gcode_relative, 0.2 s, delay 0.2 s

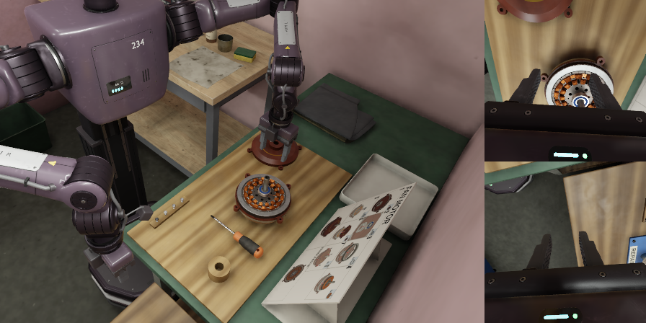R 451 -268 174, 0 0 -100, 100 0 0, 39. L 418 295 159, 0 0 -100, 99 12 0, 70. Base. Camera 865 -371 924, -45 53 -72, 70 71 8

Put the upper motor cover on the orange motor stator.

T1 G91 G1 X-0.5 Y0.2 Z0.3
T2 G91 G1 X-24.6 Y37.3 Z-14.0 A-0.1 B0.0 C4.9 S70.3
